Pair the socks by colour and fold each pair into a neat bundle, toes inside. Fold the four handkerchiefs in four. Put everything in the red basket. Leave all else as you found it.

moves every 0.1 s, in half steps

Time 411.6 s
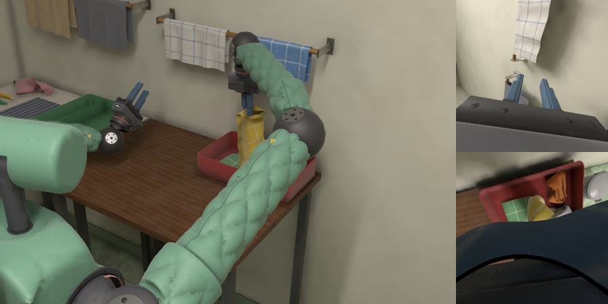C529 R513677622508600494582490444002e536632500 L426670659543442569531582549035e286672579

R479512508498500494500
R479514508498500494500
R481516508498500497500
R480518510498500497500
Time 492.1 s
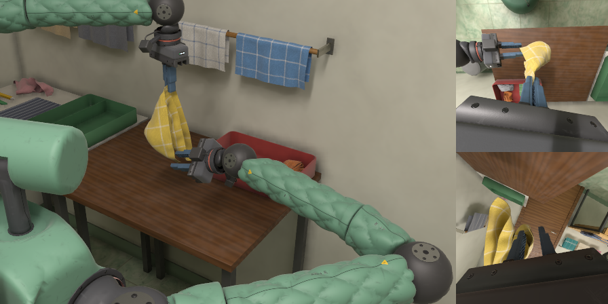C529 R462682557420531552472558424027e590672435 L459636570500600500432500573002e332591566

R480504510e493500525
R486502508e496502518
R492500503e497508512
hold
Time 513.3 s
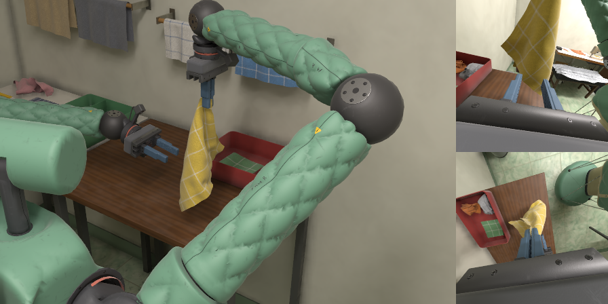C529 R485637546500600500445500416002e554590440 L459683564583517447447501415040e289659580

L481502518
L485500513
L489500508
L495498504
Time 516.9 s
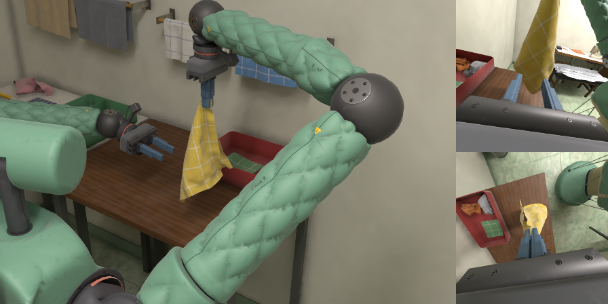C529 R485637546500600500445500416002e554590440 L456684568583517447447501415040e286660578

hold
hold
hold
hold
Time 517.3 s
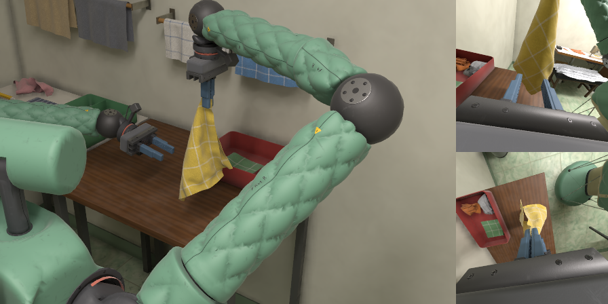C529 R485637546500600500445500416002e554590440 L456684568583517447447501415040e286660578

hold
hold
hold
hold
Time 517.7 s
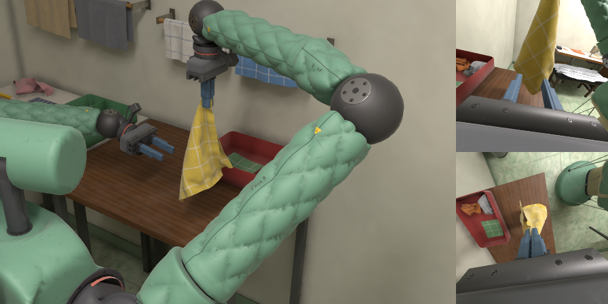C529 R485637546500600500445500416002e554590440 L456684568583517447447501415040e286660578

hold
hold
hold
hold
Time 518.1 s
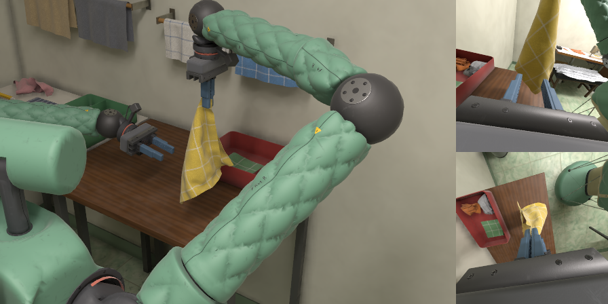C529 R485637546500600500445500416002e554590440 L456684568583517447447501415040e286660578

hold
hold
hold
hold
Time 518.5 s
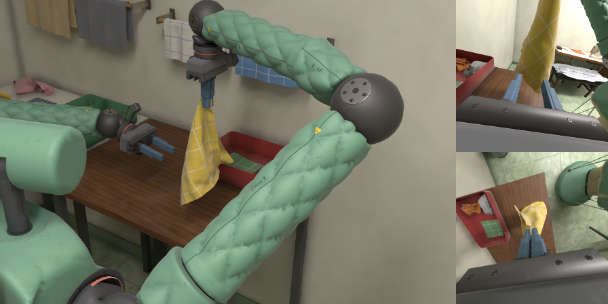C529 R485637546500600500445500416002e554590440 L456684568583517447447501415040e286660578

hold
hold
hold
hold
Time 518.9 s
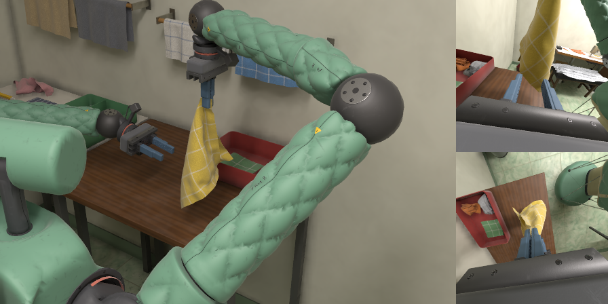C529 R485637546500600500445500416002e554590440 L456684568583517447447501415040e286660578

hold
hold
hold
hold
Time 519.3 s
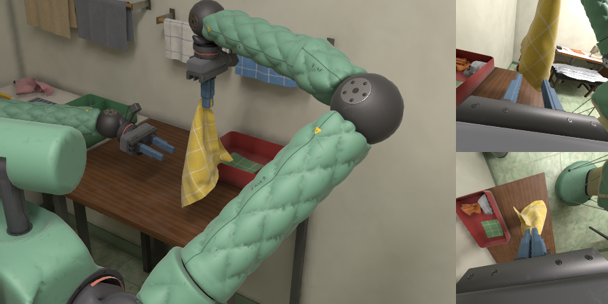C529 R485637546500600500445500416002e554590440 L456684568583517447447501415040e286660578

hold
hold
hold
hold
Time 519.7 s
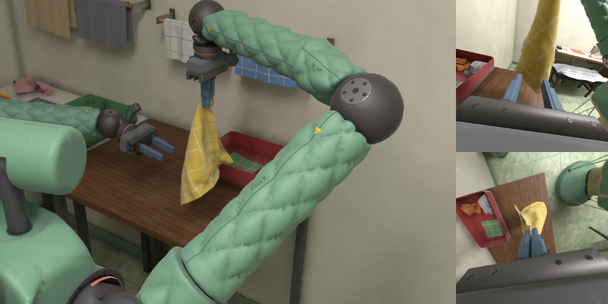C529 R485637546500600500445500416002e554590440 L456684568583517447447501415040e286660578

hold
hold
hold
hold
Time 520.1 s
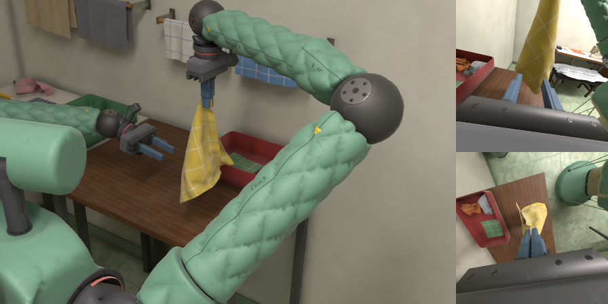C529 R485637546500600500445500416002e554590440 L456684568583517447447501415040e286660578

hold
hold
hold
hold
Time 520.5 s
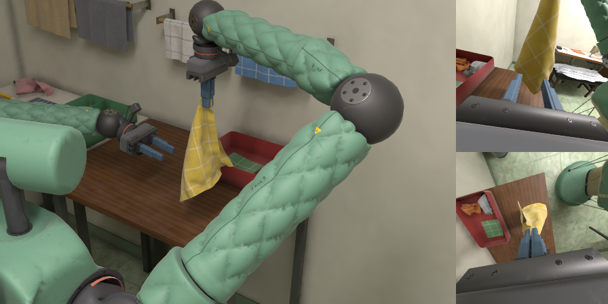C529 R485637546500600500445500416002e554590440 L456684568583517447447501415040e286660578

hold
hold
R500498497500492500500e498502514
R500498497500484500500
R500498497500476500500
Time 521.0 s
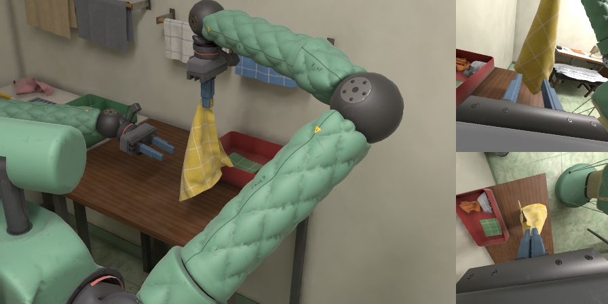C529 R485637546500600500450500414002e554590440 L456684568583517447447501415040e286660578

R502498496500470500500
R502498496500468500500
R500496497500466500500
R499496496500466500500e507518520
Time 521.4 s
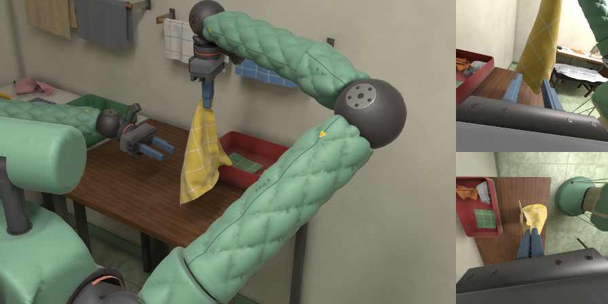C529 R485637546500600500470500405002e556594442 L456684568583517447447501415040e286660578

R499496496500466500500
R499498496500466500500
R500500497500466500500
R500498497500466500500e506520518
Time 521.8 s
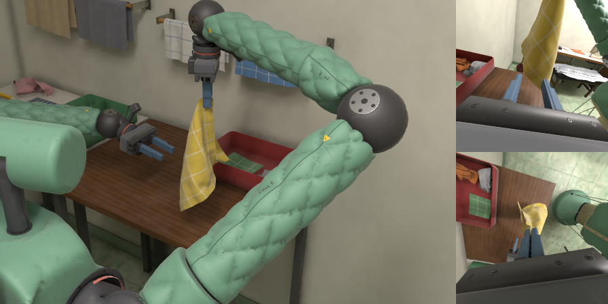C529 R485637546500600500494500400002e558597444 L456684568583517447447501415040e286660578

R500498497500466500500
R500496497500466500500
R500496497500466500500
R500498497501466502500e507518517
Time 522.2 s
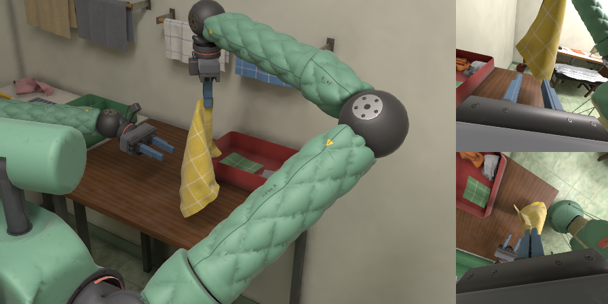C529 R485637546500600500519500402002e560600446 L456684568583517447447501415040e286660578

R500498497501466502500
R501498494500466500500
R501498494500466500500
R500496497500466500500
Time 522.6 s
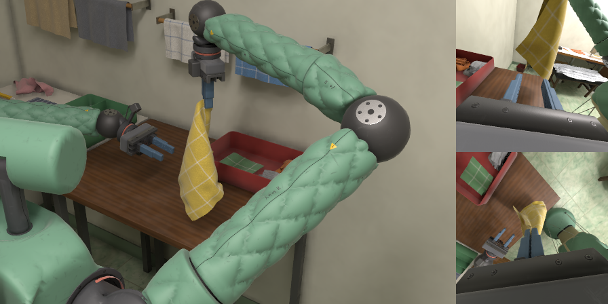C529 R485637546500600500542500409002e561603447 L456684568583517447447501415040e286660578

R500498497500466500500
R500498497500466500500e503518518
R500498497500466500500
R500496497500466500500
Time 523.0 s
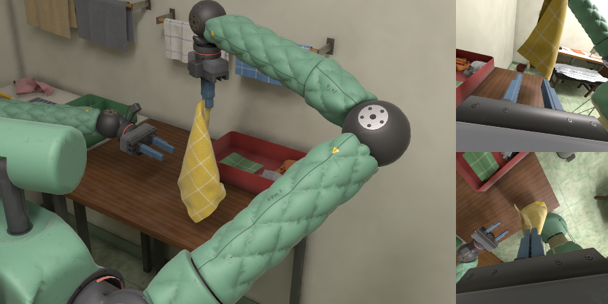C529 R485637546500600500563500422002e562606449 L456684568583517447447501415040e286660578

R500498497500466500500
R499498496500466500500
R499498496500466500500e505518516
R500496497500466500500
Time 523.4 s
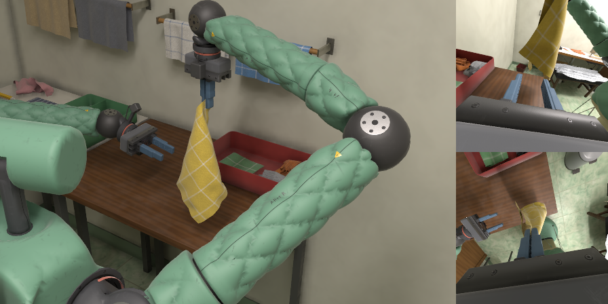C529 R485637546500600500580500440002e564609451 L456684568583517447447501415040e286660578

R500496497500466500500
R500498497500466500500
R500498497500466500500e503518515
R502498496500466500500
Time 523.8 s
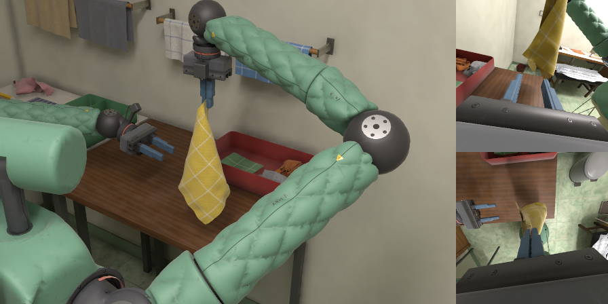C529 R485637546500600499592500462002e565612453 L456684568583517447447501415040e286660578

R501496494500466500500
R499498496501466502500e502518516
R500498497501466502500e497502507
R500498497500472500500e496492501
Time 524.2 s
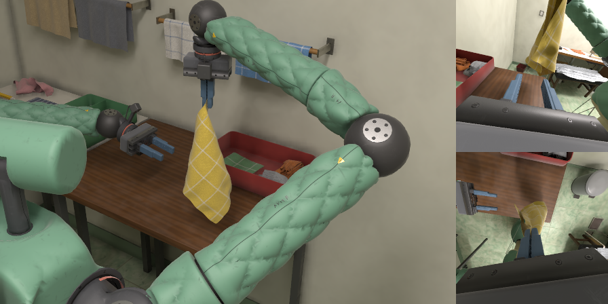C529 R485637546499600500599500485002e565614454 L456684568583517447447501415040e286660578

R500496497502480499500e493488500
R499496496502490499500
hold
hold
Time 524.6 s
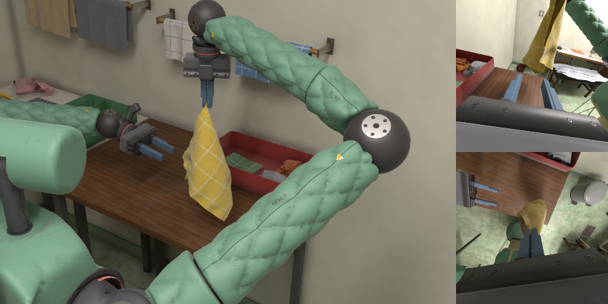C529 R485637546500600500600500494002e564611452 L456684568583517447447501415040e286660578

L500498497
R500498497
hold
hold
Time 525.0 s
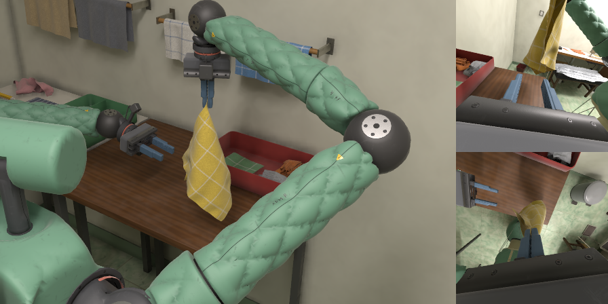C529 R485637546500600500600500494002e564612452 L456684568583517447447501415040e286660578

hold
hold
hold
hold
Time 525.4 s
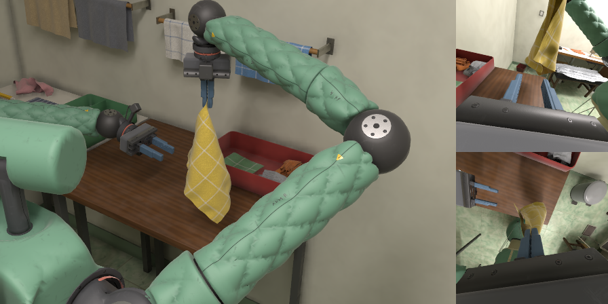C529 R485637546500600500600500494002e564612452 L456684568583517447447501415040e286660578

hold
hold
R504496495
hold
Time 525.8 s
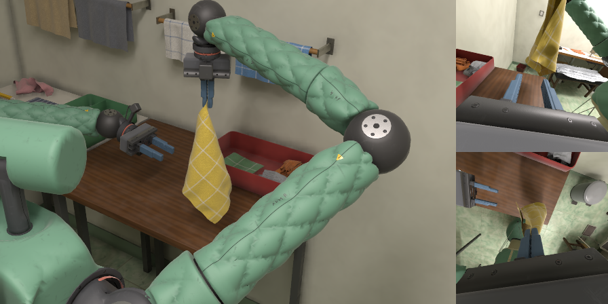C529 R485637546500600500600500494002e565612452 L456684568583517447447501415040e286660578

hold
hold
hold
R500498497
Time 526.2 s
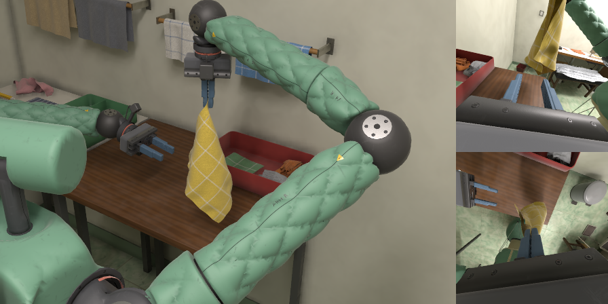C529 R485637546500600500600500494002e565612452 L456684568583517447447501415040e286660578

hold
hold
hold
hold
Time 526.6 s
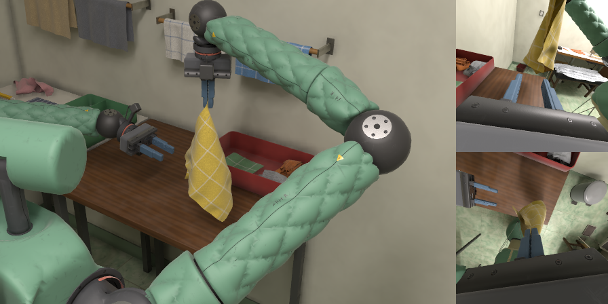C529 R485637546500600500600500494002e565612452 L456684568583517447447501415040e286660578

hold
hold
hold
hold
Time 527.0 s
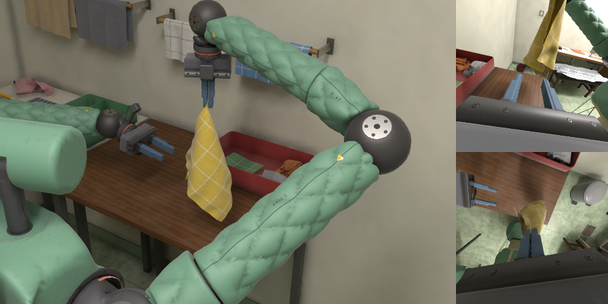C529 R485637546500600500600500494002e565612452 L456684568583517447447501415040e286660578

hold
hold
hold
hold
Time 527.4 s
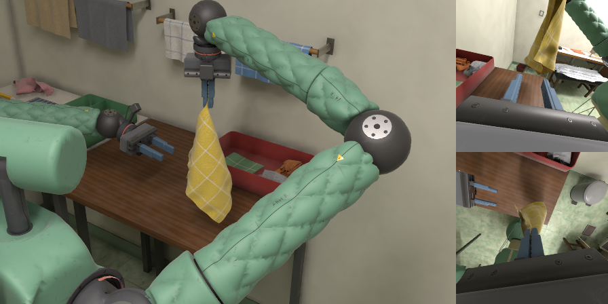C529 R485637546500600500600500494002e565612452 L456684568583517447447501415040e286660578

hold
hold
hold
hold
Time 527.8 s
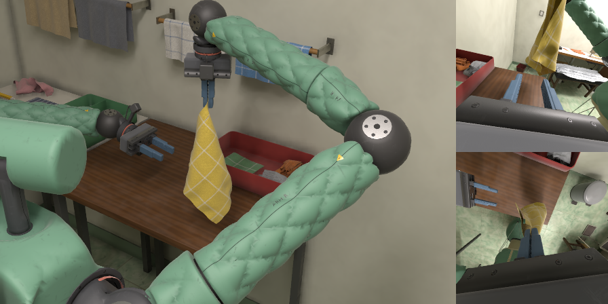C529 R485637546500600500600500494002e565612452 L456684568583517447447501415040e286660578

hold
L500496497501500502466
R500498497500496500500 L501494494501502502500
R499498496500490500500 L506490491502506503500
R500498497500484500500 L509488489505510506500
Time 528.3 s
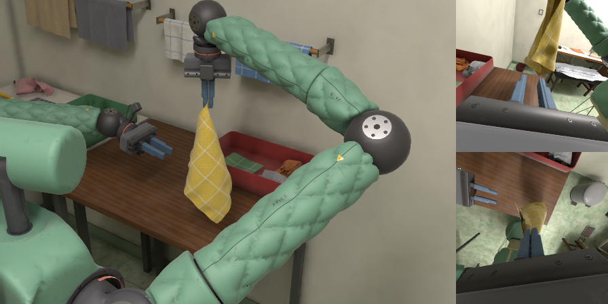C529 R485637546500600500600500497002e565612452 L456683567582518446445501416013e287659578

R502496496500480500500 L511486485507514507500
R502496496500478500500 L512484482507516507500
R499498496500478500500e499510513 L512484482507516507500
R498498497500478500500 L510482483507514507500
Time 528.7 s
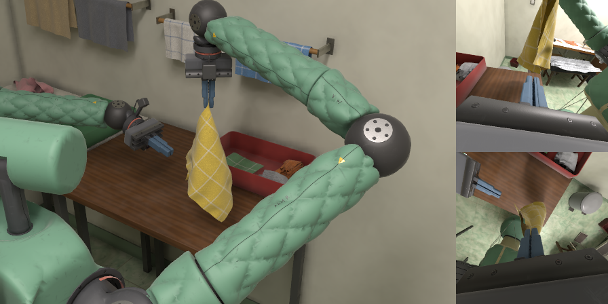C529 R485637546500600500599500510002e565614454 L458681565576524440438501422002e293653581

R500498497500478500500 L510482483507514507500
R500496497500478500500 L512482482506516508500
R500498497500478500500 L513484483506516508500
R500498497500478500500 L513484483507516507500
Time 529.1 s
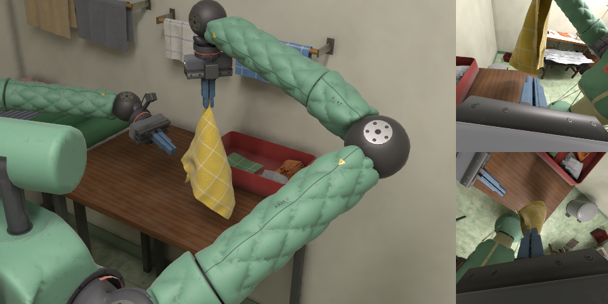C529 R485637546500600500596500528002e566616455 L461678562567532433429501430002e299648583

R499498496500478500500 L510484483507514507500e543470511
R499496496501478502500 L510482483507514507500
R499496496501478502500 L510482483507514507500
R502496496500482500500e500508510 L509486486505512506500
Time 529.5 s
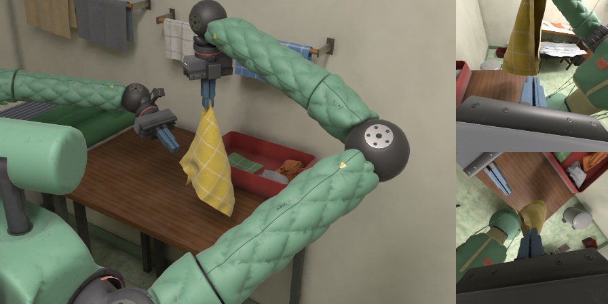C529 R485637546500600500590500543002e566618456 L463675559557539428421501438002e306641584

R500498497500488500500 L507490490504510505500
L503492493
R499498496500498500500
R500496497
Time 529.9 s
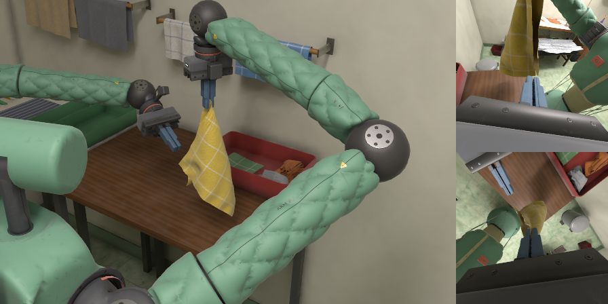C529 R485637546500600500588500548002e566618456 L463674558553541426419500442002e309639585

hold
hold
hold
hold
hold
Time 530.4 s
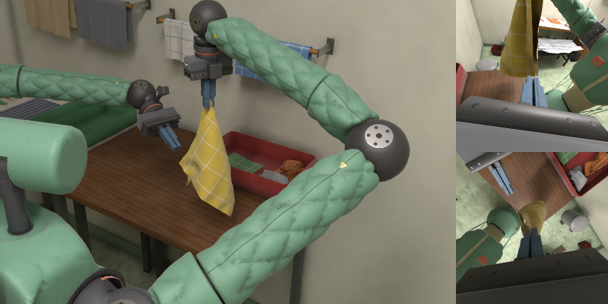C529 R485637546500600500588500548002e566618456 L463674558553541426419500442002e309639585

hold
hold
hold
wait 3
L500498493500500500522
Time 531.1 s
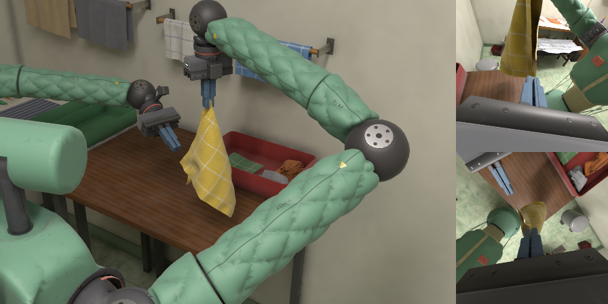C529 R485637546500600500588500548002e566618456 L463674558553541426419500442002e309639585

L499500488
L500500483
L500502480
L502502479
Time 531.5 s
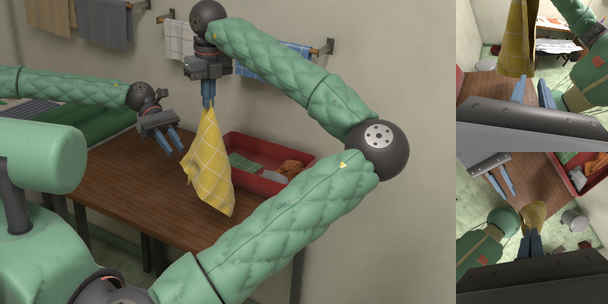C529 R485637546500600500588500548002e566618456 L463675555553541426419500442024e309639585

L504504478
L505504479
L506504481
L507504483
